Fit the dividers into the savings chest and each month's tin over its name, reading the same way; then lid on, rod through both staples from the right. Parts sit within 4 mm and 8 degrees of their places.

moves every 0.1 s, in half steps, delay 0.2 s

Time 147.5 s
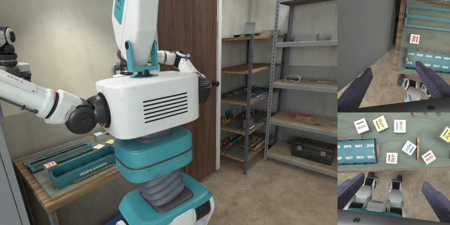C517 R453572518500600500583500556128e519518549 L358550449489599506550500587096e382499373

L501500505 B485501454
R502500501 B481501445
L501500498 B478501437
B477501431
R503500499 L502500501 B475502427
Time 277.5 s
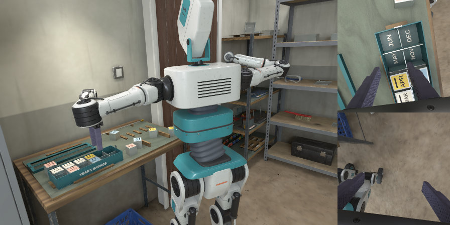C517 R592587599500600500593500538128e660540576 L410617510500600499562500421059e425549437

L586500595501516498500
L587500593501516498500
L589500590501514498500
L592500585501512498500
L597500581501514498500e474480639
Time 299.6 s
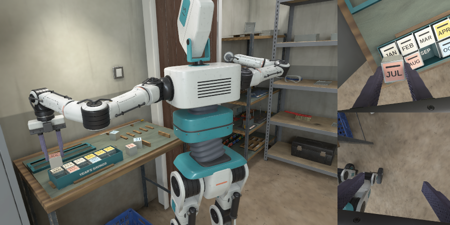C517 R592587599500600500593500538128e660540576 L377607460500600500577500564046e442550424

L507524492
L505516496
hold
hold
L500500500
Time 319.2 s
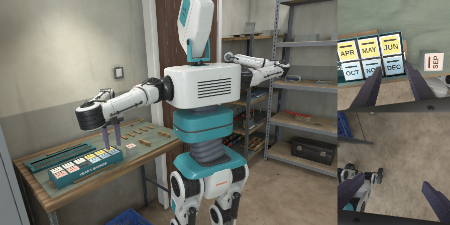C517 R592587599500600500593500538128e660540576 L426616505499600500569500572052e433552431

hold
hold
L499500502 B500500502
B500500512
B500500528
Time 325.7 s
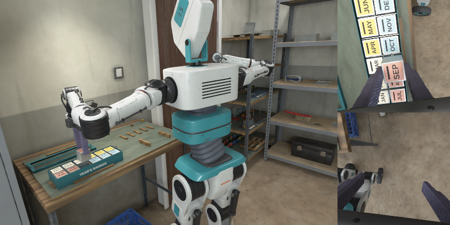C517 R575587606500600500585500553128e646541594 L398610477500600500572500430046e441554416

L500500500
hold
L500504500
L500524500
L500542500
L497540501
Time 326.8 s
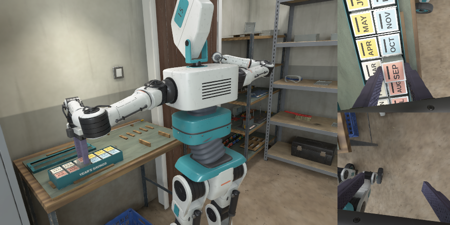C517 R575587606500600500585500553128e646541594 L398621477500600500571500430046e442554416

hold
hold
L501500498500498500510
L501500498500498500506
hold
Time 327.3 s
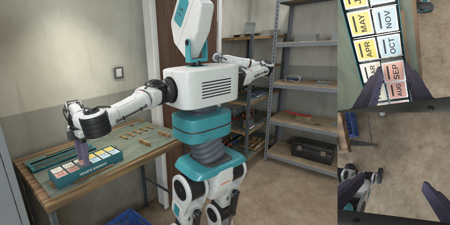C517 R575587606500600500585500553128e646540594 L398623477500600500572500430046e442554416

hold
hold
hold
L499498502
L499484502
L498470503500500500540
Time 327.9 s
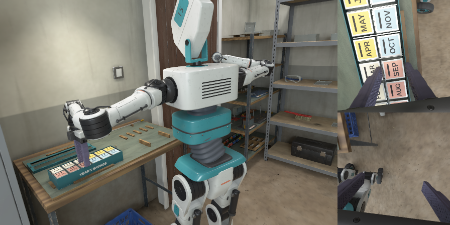C517 R575587606500600500585500553128e646540594 L398623477500600500572500430052e442554416

L484472521500502500540
L465484542500502500540
L442494566498500499540
L428498586500498500540
L420498595500498500536
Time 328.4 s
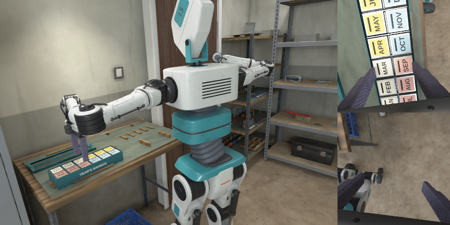C517 R575587606500600500585500553128e646540594 L390617486500600500571500430092e432551424

L418500596
L418500596
L418500596
L420500592e460478618
L426500585e471482615
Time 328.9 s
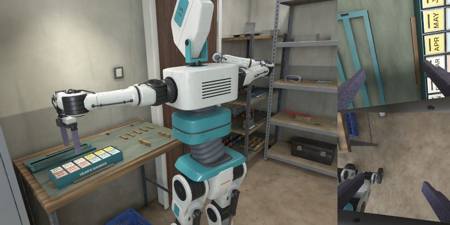C517 R575587606500600500585500553128e646540594 L366617515501600499572498431128e412543453

L443498564502500504500e484490588
L467502538e493494556
L484500516e498496524
L493498505e499500506
Le499504497
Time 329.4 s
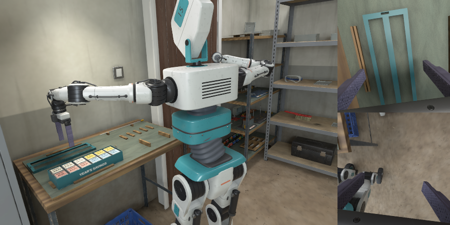C517 R575587606500600500585500553128e646541594 L355617527500600500572500431128e408540474

hold
hold
L493520492
L485542482
L478562474
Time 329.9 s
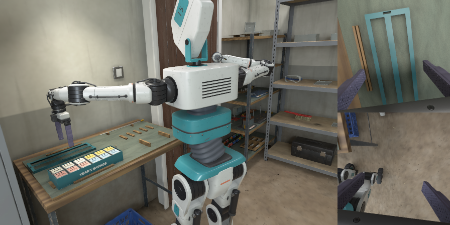C517 R575587606500600500585500553128e646540594 L354620526500600500572500431128e408541474

L478572474
L485564482
L494546494
L498522499
L500506500
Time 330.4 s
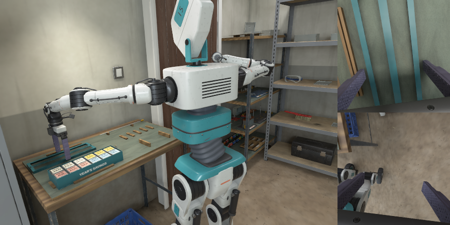C517 R575587606500600500585500553128e646540594 L350635521500600500572500431128e408548477

hold
L500500500500500500479
hold
hold
hold
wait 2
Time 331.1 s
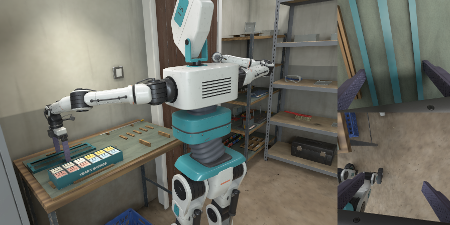C517 R575587606500600500585500553128e646540594 L350636521500600500572500431115e408548477

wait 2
L499482502
L500460500
Re498500499 L508430493e501466470
L523408483
L551420462
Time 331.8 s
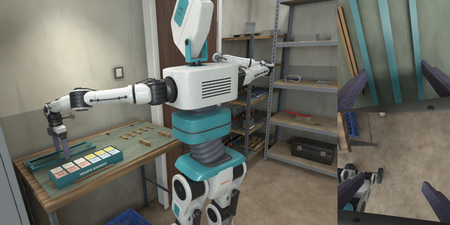C517 R575587606500600500585500553128e646540594 L351628521500600500572500431116e408545474

L577450442
L593476429
L601492424
L604500423
L603500425e564538403
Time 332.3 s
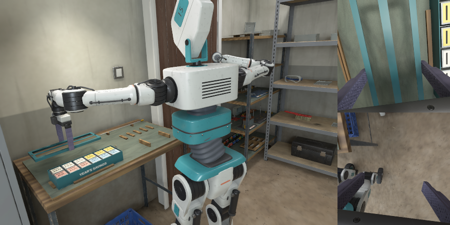C517 R575587606500600500585500553128e646540594 L372615505499600500572501431116e416544444

L597500426e568540412
L588502435
L564504452
L539504472
L516502488
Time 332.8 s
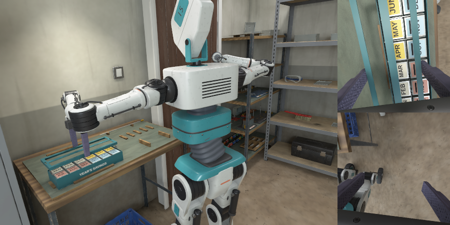C517 R575587606500600500585500553128e646540594 L394615489499600501572501431116e433553422

hold
hold
L500498500500502500500
hold
hold
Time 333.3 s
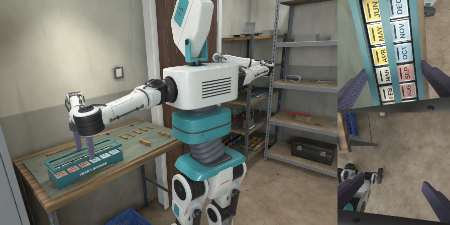C517 R575587606500600500585500553128e646540594 L398616486500600500572500430116e435553421

L501510498
L501522498
L500526500
L500526500
L500526500
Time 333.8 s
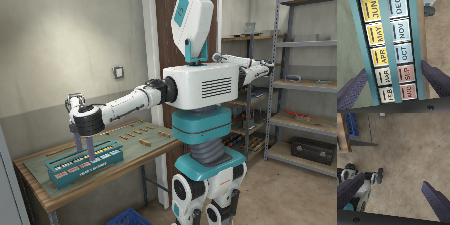C517 R575587606500600500585500553128e646540594 L398620486500600500571500430116e435553421

L500524500
L500518500
L500512500
L500506500
hold
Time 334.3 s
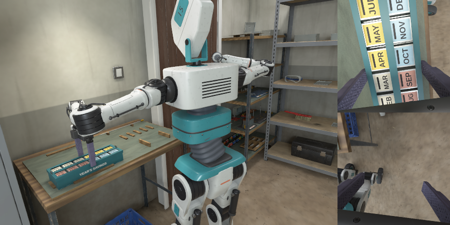C517 R575587606500600500585500553128e646540594 L398626486500600500571500430116e435552421

hold
L500504500500500500513
hold
hold
hold
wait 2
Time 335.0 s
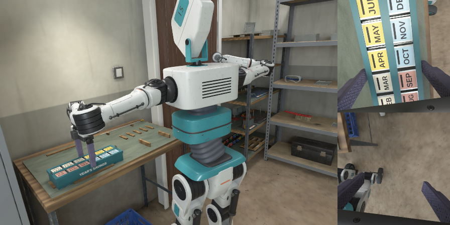C517 R575587606500600500585500553128e646540594 L398626486500600500571500430128e435552421

L502488501
L500468500e504510498
L500454500
L500450500
L500462500
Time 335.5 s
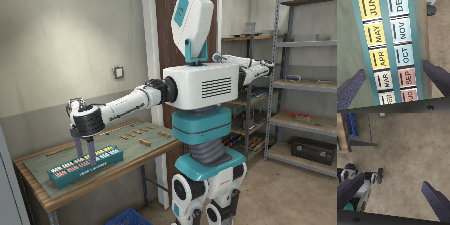C517 R575587606500600500585500553128e646540594 L398619486500600500571500430128e435553421

L500482500
hold
hold
B500500499
B503500489
B507500472
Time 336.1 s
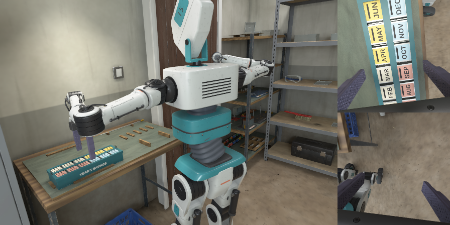C517 R575587606500600500585500553128e646540594 L398615486500600500571500430128e435553421

L500500504 B509500460
R502502501 B509499459
B507499471
hold
R497498501 L499502497
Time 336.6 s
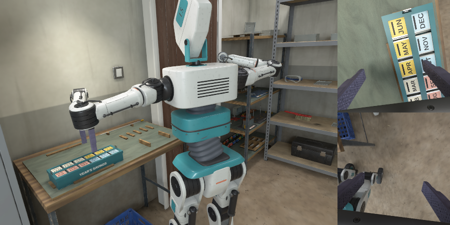C517 R586587605500600500591500542128e655540584 L395615508500600500562500422128e424553439

hold
R500500500
hold
L500498500
hold
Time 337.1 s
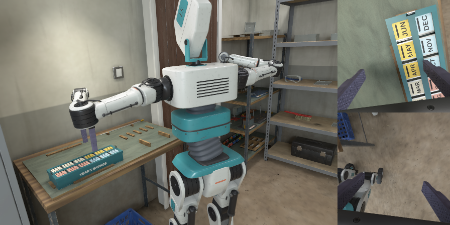C517 R586587605500600500591500542128e655540584 L395615508500600500562500422128e424553439

L500500500
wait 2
L506500517502500501460
L514500540502500501460
L526500575502498504460
L537502604504498505500
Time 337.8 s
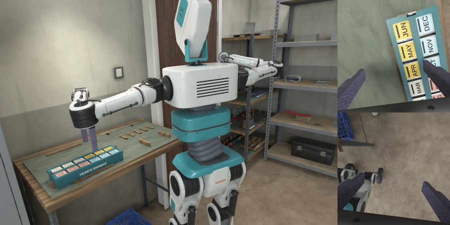C517 R586587605500600500591500542128e655540584 L396615510500600501562501422128e422552441

L543502619506498506460
L544502624508496507460
L545500627508496507460
L545500627509496505463
L545502627510496506500e475466621
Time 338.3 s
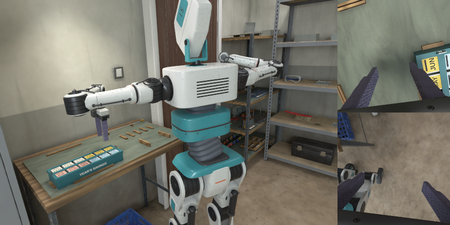C517 R586587605500600500591500542128e655540584 L408616544493600505564508424041e408544466

L545502627509498508500
L544498629509498508500
L545500627510496506500
L545500627510496506500
L542500628509496508500e533488624
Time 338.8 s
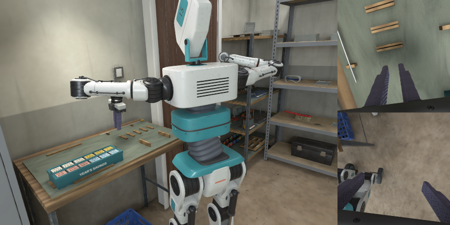C517 R586587605500600500591500542128e655540584 L420616579487598512566518427022e405537501

L542500628509496508500e543488619
L542498628509498508500
L542498628510498506500
L542500628510496506500
L542500628509496508500
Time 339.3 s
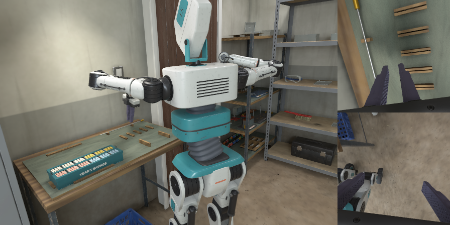C517 R586587605500600500591500542128e655540584 L432616611481596518567526430022e417536534

L542502625509498508500
L536516610509498505500
L529530590507498504500
L515538555e562528540
L501538523
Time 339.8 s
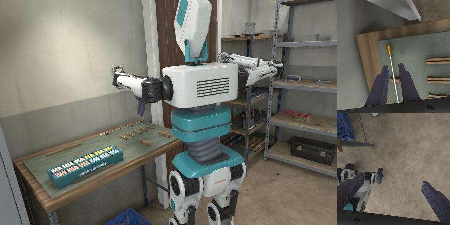C517 R586587605500600500591500542128e655540584 L444620645475594524568534435022e442544557

L494524506
hold
hold
hold
L489502507
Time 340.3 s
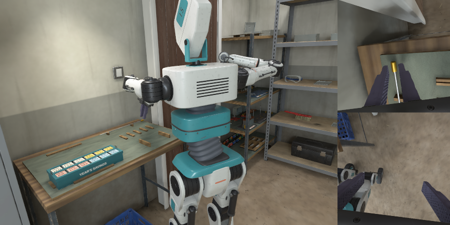C517 R586587605500600500591500542128e655540584 L445626648475594525567535435022e446547560

L481508512
L488522509
L495534504
L499532502
L500526500
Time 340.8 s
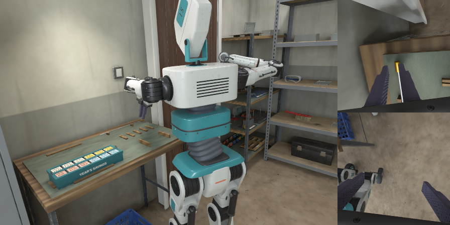C517 R586587605500600500591500542128e655540584 L442630650475594525567535435022e448550561

L498514499
hold
hold
L500500500502500501478
hold
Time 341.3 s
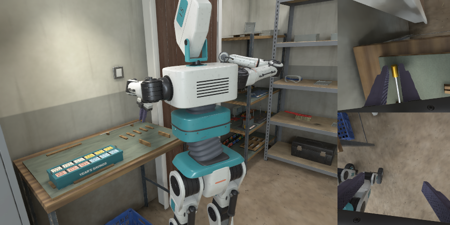C517 R586587605500600500591500542128e655540584 L442633650475593525567535435022e449552561

hold
hold
hold
hold
hold
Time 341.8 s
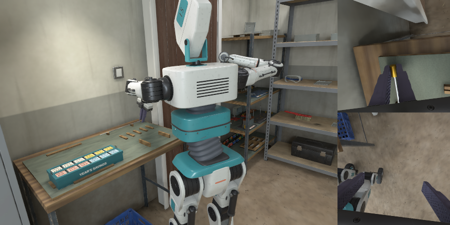C517 R586587605500600500591500542128e655540584 L442634650474593525567536435013e448552560

hold
L500482500
L501464498
L513456482497500498500
L528458459493500496500
L550472429491500492500e455460474
L567490402488500489500e449464469
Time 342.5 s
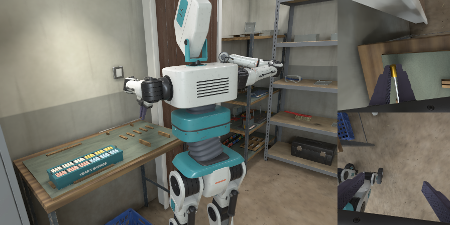C517 R586587605500600500591500542128e655540584 L445625646476594524568534435013e443546558

L575500389485500487500e451480465
L577502385483500486500e461490471
L579500386482500483500e470488476
L582500385482500483500
L581498387482502483500
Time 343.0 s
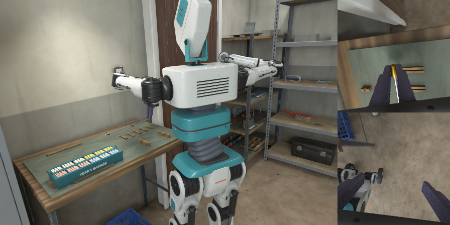C517 R586587605500600500591500542128e655540584 L465624617488598513571518432013e430540549

L578500388483502486500
L576500391485500487500e490498490
L571498400486500488500
L553498424489500491500
L534500453492500493500
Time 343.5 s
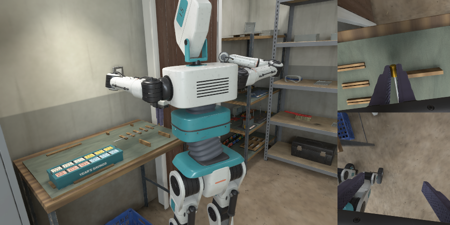C517 R586587605500600500591500542128e655540584 L486623588501600501571500430013e426540545

L517502478
hold
hold
L500500500
L499500497
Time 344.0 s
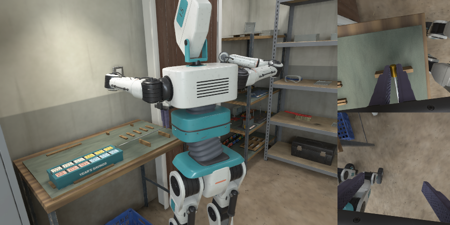C517 R586587605500600500591500542128e655540584 L491623581504600497571495430013e425541544

L495498493
L488498489
L485498487
L487498486
hold
L498500499
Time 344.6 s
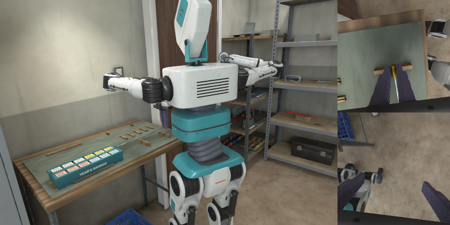C517 R586587605500600500591500542128e655540584 L488623579504600498571495430013e423541541

hold
hold
L487500486
L471500470
L452500452e458492444
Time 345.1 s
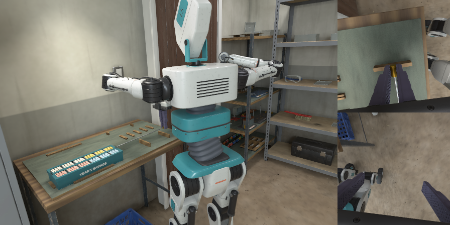C517 R586587605500600500591500542128e655540584 L487623577504600497571495430013e422541540

L437500437497500501500e450492426
L429500430e449496411
L429500427e453498402
L429500427
L429500427
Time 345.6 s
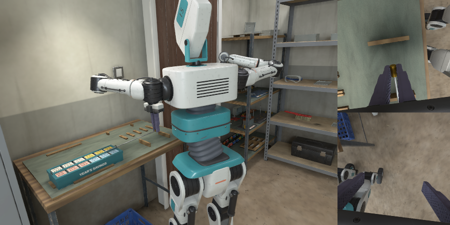C517 R586587605500600500591500542128e655540584 L472623562504600497571495430013e409540518

L429500427
L429500427
L428502429499500502500
L428500429
L429500427
